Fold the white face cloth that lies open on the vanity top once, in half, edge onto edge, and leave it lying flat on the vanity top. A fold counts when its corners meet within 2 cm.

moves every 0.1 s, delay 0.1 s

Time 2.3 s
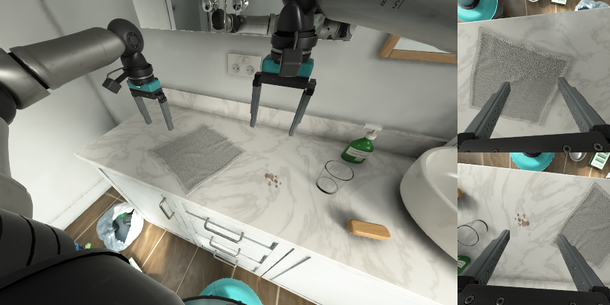C545 R526554324500600501408500538080e573506278 L441575356499600499407500538080e407524300

hold
R496500500500503501500 L498500501500503500500
R489500499500508502495 L495500502500508500495
R481502498499513502500 L492501504500513500500
R475503497499517503496 L490502505500517500496
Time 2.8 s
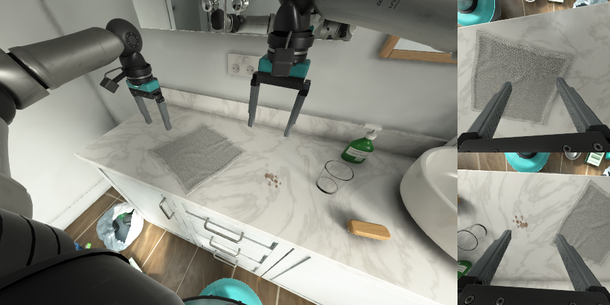C545 R522554324498600500412498548075e571506279 L439575357499600499412500548075e407524300

R470506496499522505500 L488504506500522500500
R464510495499526506495 L485506507500527500495
R460514494499531506500 L483509509501531500500
R457518494498534506495 L483511509501534500495
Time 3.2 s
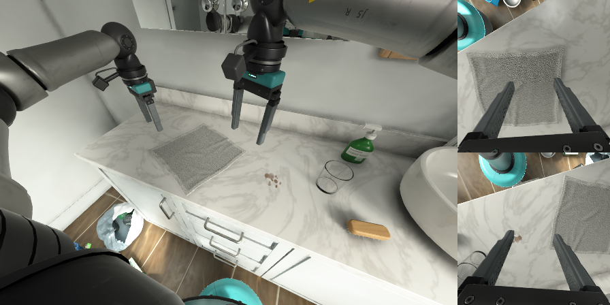C545 R507558322490600501437493577066e566507281 L433578360500600500436500577066e406525299

R457522495498535507500 L483512508500535500500
R458525495499535508494 L484514508500536500494
R460528495499535508500 L485515509501536500500
R462530495499535507497 L486516508501536501497
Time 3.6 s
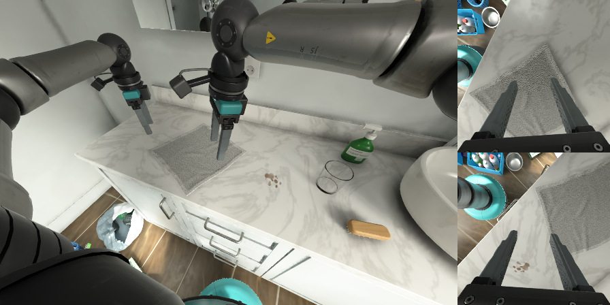C545 R489569320481598507484490598055e559511284 L426584363500600500483500599055e407527299

R464533495498535507500 L487517507501536501500
R466535496499535508500 L489519506500536500500e501501501
R470536496499535507500 L490519505500534500500
R474536496499533507500 L491518505501532500500
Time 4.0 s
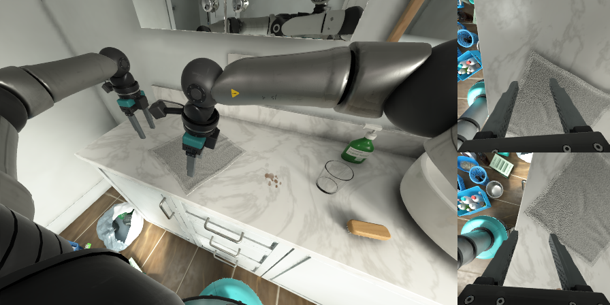C545 R474584318477596516535493593052e551516287 L421592366500600500535500594052e408528301

R480533497499528506500 L493517503500529500500
R485528498499524505500 L495514503500524500500
R490523499499519504500 L497511502501519500500
R493519500500515503500 L498509501501515500500
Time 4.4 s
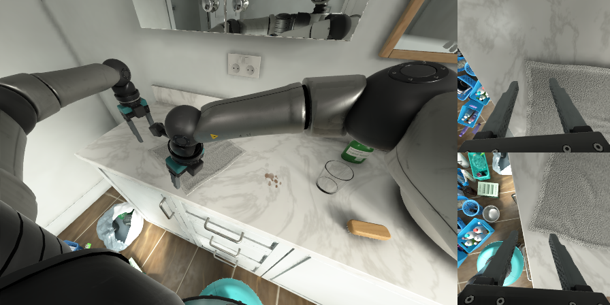C545 R467596317476594523566498575052e544522288 L418598367500600500566500575052e409530301

R497512500500510502500 L498505500500509500500
L500502501500504500500
hold
R500500500 L500500500
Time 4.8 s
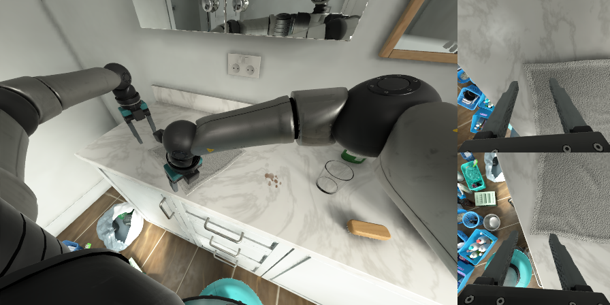C545 R466599317477594525572500569052e543523288 L418599368500600500573500569052e409531301

R500500500500500500493 L499500499500500500493
R499505501 L498505500
R498513504500499500485 L496514501500499500485
R498520506 L495521501
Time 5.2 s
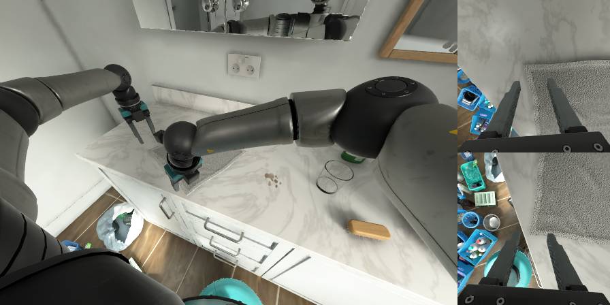C545 R466602318477594525572500569037e542525288 L417602368500600500572500569037e409532302

R498522507500499500495 L494523502500499500495
R498523506500499500500e494512499 L495524502500499500500
R498523505500499500500e493514499 L496525501500499500500
R499520503500499500500e499518498 L497521500
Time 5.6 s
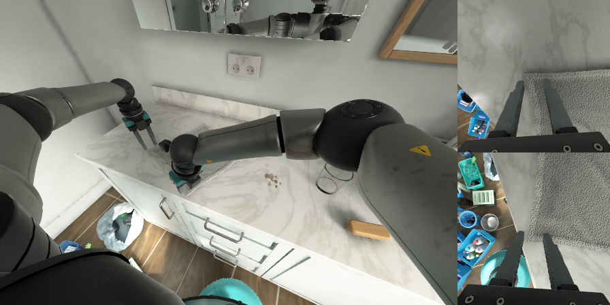C545 R465612321476594524571500570032e539532288 L415613368500600500571500570032e411536303

R499515501e501518498 L499515500500499500500
R500507501e500510499 L500507501
Re502506499
hold
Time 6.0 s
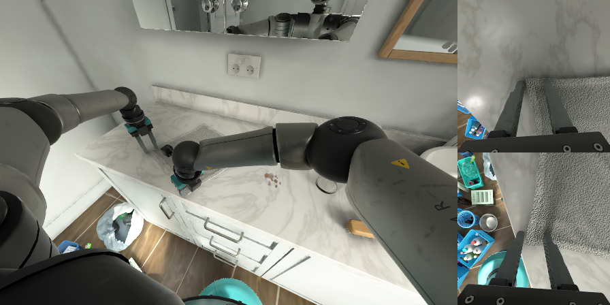C545 R465615321476594525571499571032e539536288 L415616369500600500571500571032e412537304

hold
R501504500499500500496 L500502500500500501496
R502504502 L501502502
R503503503499500500490 L503503503499500500490
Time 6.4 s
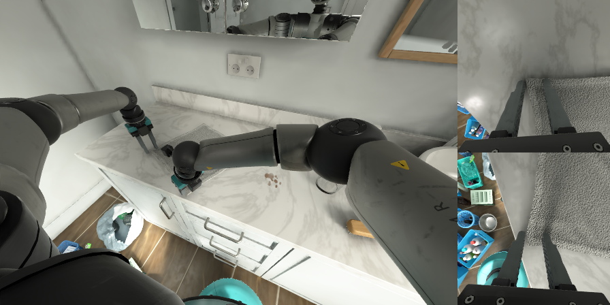C545 R465615321476594525571499571028e539536287 L415616369500600501570500571027e412537304

R504503504 L504503504
R503503503499500501490 L503503503499500500490
R504503504 L503503503
R502503502 L502503502
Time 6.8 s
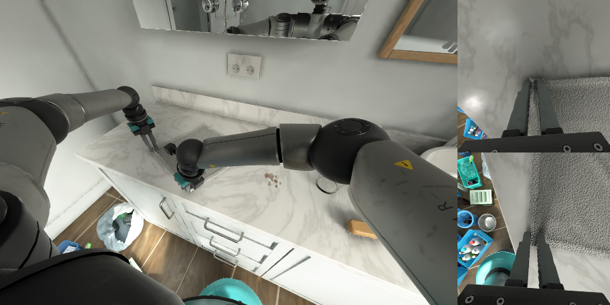C545 R466615323476594524571500571010e541536287 L416616370500600500570500571010e414538306

R502503502
hold
L501503501
R501503501500500499495 L501503501500500500495
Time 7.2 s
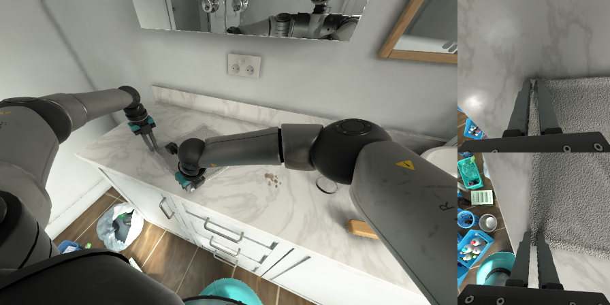C545 R467615323475594524570500571010e541537288 L417616371500600500570500571010e415538306

R502503501500500499495 L501503501500500500495
L501503501500500501495
R501503500
hold
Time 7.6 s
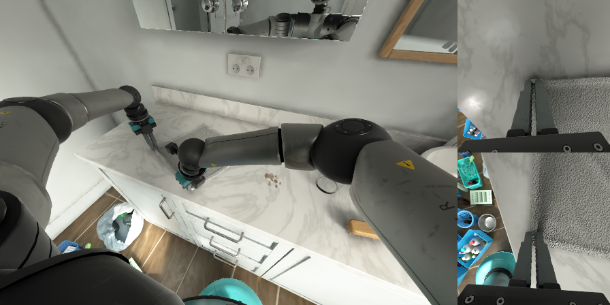C545 R467615323476594525570500571005e541536287 L417616371500600501570500571005e415538306

hold
L499503499499501500490
hold
L499503499500500500500
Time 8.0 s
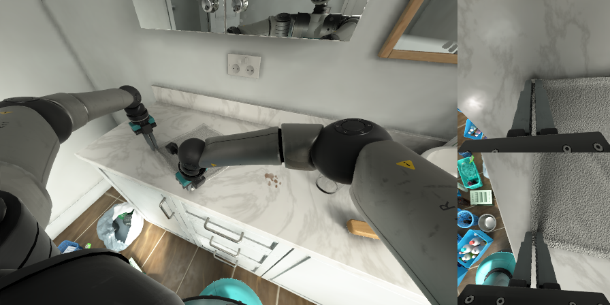C545 R467615323476594525570500571005e541536287 L417616371500600500571500571004e415538306

hold
hold
R504495504 L502495503501500500500
R509486509500500499500 L507486507503500500500
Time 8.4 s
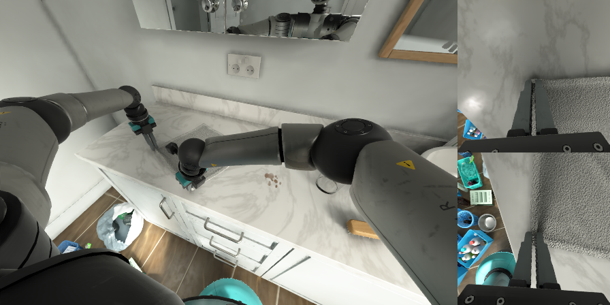C545 R468614324476594524570500571005e542536287 L417615371500600501571499571004e415537306

R516475516502500499500 L515473515506500500500
R522468521503500498500 L522466521509499500500
R527469528503501498500 L527466526510499500500
R529474532502501498500 L530471530511500499500e509489508
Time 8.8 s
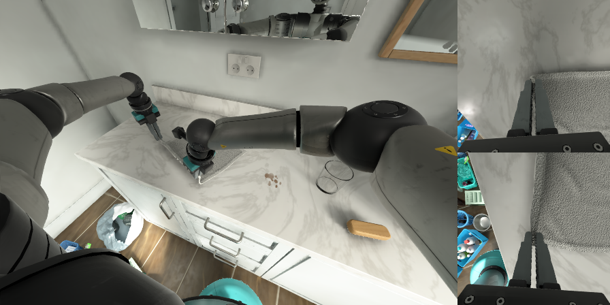C545 R476602333478594528571495571005e548529288 L426603380500599513570491571004e415533306

R532480534503500498500 L534478532511500499500
R533486533503500498500 L534484533510500499500
R528492529503500498500 L530491529509500499500
R522496524 L523496523507499500500
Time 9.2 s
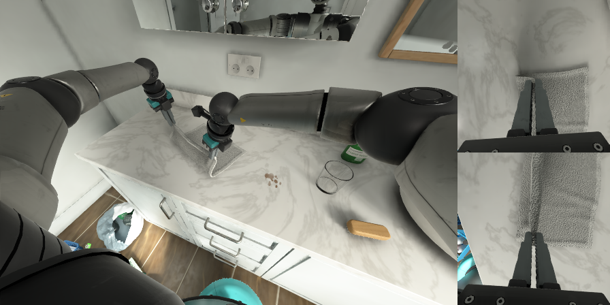C545 R490596346481593531571491570005e553526287 L440596393501596527570480569004e422531312

R512498513 L513498513
hold
R500500500 L500500500501501499500
hold
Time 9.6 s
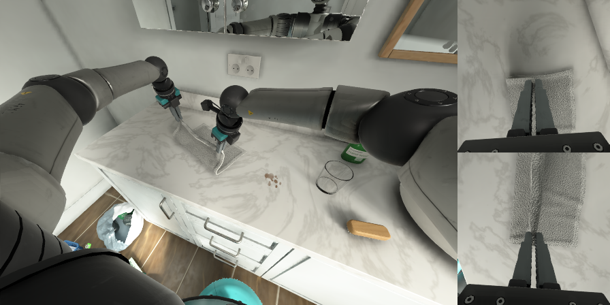C545 R493595349481593532571490570005e554527287 L443595396501595530570478568004e426532313

hold
hold
R500500500
hold
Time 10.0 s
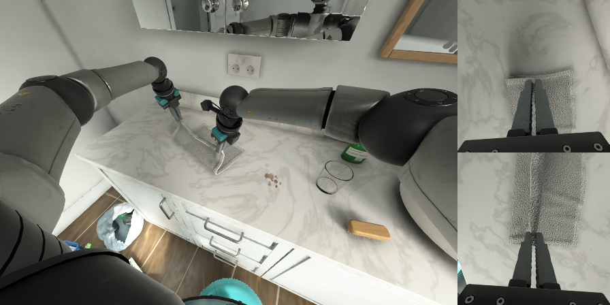C545 R493595349482593532571490570005e554527287 L443595396501595530570477568004e425532313

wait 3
R501501501 L501501501
R507504506501500499500 L508504506503499500500
R514508513 L515508512505499500500
R520512518502500498500 L520512517507500500500
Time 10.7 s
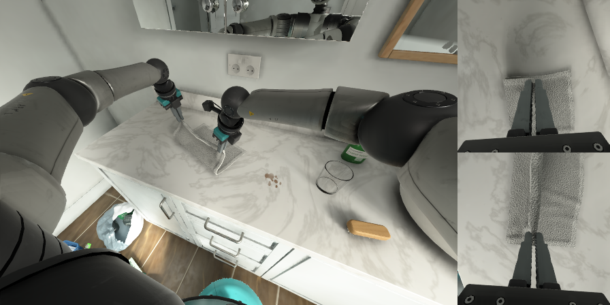C545 R496597352482593533570489570005e554528287 L446597399501594533569475568004e427533314

R523516520502500498500 L523515520509500499500
R523518521502500497500 L523519519510499499500
R522520520502500497500 L523520519509499499500
R521521519502500497500 L522522518509499499500
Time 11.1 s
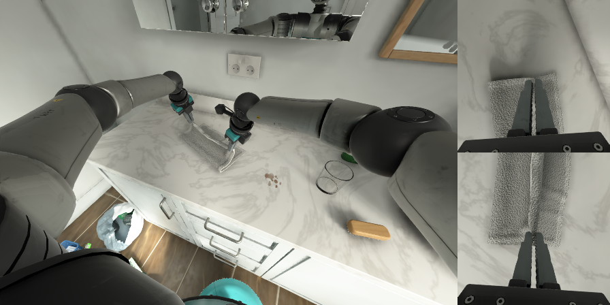C545 R506604361486593535570484570005e553534287 L456605407502589545569466564004e435538317

R520521518502500498500 L520521517509499499500
R514515513501500498500 L514515512507500499500
R508509507501500499490 L508509507504500500500
R503503503 L503504503
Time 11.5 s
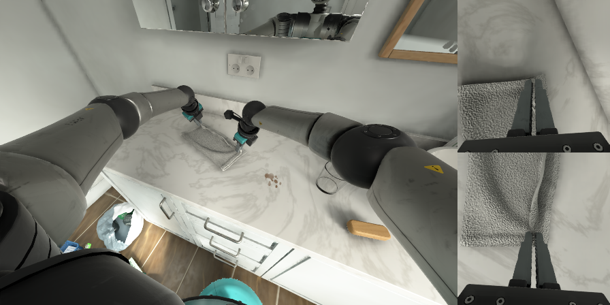C545 R512611366488592536569482570004e549539286 L462611412502584553568460561004e442543318

hold
R500500500
hold
hold
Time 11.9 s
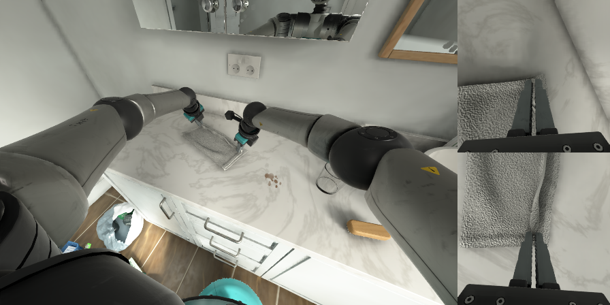C545 R512611366488592536569481570004e549539286 L462612412502584554568460561004e443543318

hold
R500500500500500500524 L500500500500500499524
hold
L500500500500500500500
hold
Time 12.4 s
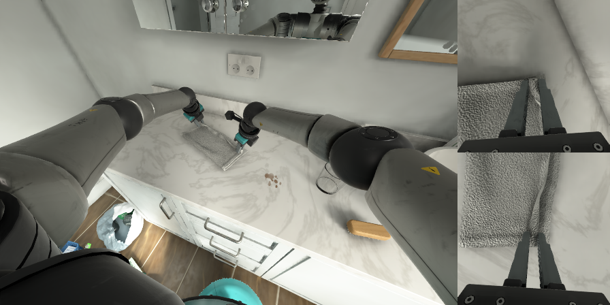C545 R512611366488592536569482570021e549539286 L462612412502584554568459561025e442543318

hold
hold
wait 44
R500496499 L500496498
R500488497 L499488495e486489498
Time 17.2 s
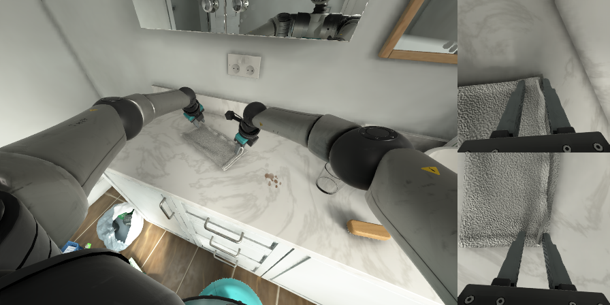C545 R512611366488592536569482570028e550539286 L463612412502584554568459561028e442543318

R500477495500500499523 L496477492500500500523
R499467493 L494467490
R495461493500500500540 L491461489500500500540
R493460494500500500539 L489460490500500500538
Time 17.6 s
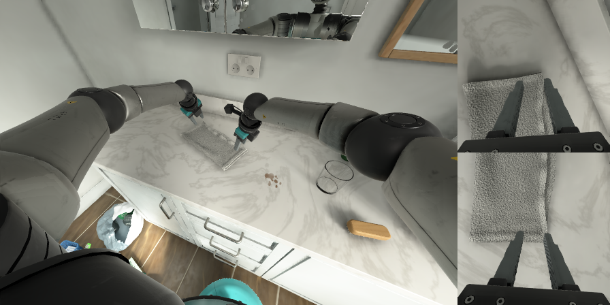C545 R512600364489592537569481570043e555530287 L461600409502584554568459561043e431535316

R491465494500500500533 L489465492500500500532
R492472496 L490472494
R495482498 L493482496
R498492499 L497491499
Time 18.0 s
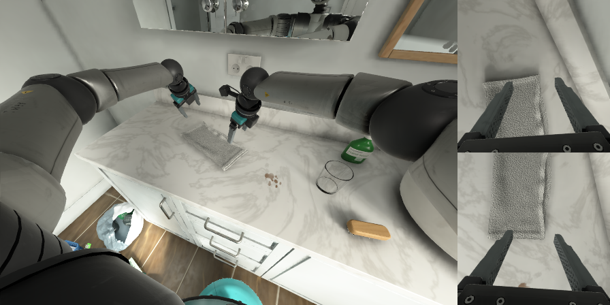C545 R509586362489592537569481569078e556523287 L456586405502584554568459561079e425530313

hold
hold
hold
hold
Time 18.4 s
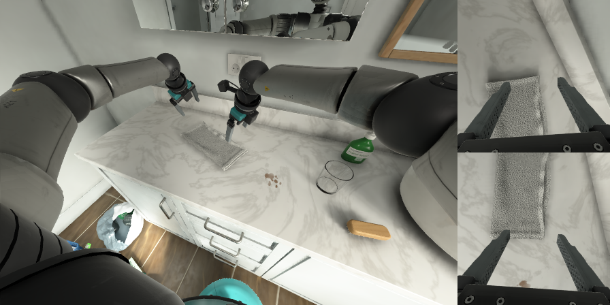C545 R508585362489592537569481569080e556522287 L456585405502584554568459561079e425530313

R500500500
hold
hold
hold
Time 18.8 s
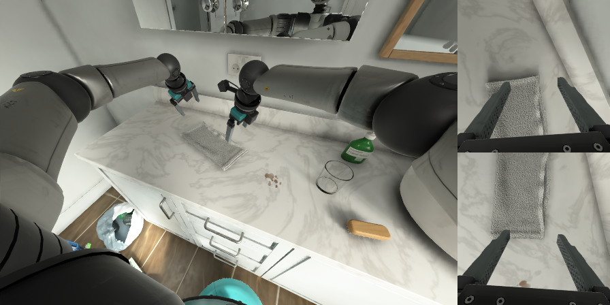C545 R508585362489592537569481569080e556523287 L456585405502584554568459561079e425530313

hold
hold
hold
hold
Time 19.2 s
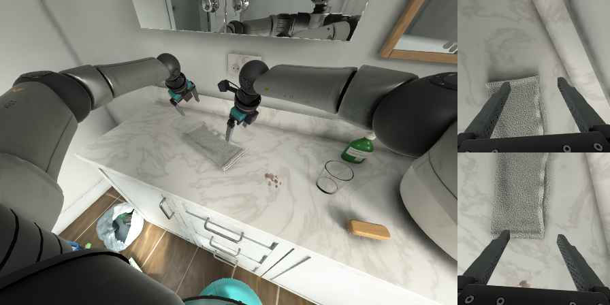C545 R508585362489592537569481569080e556522287 L456585405502584554568459561079e425530313

done
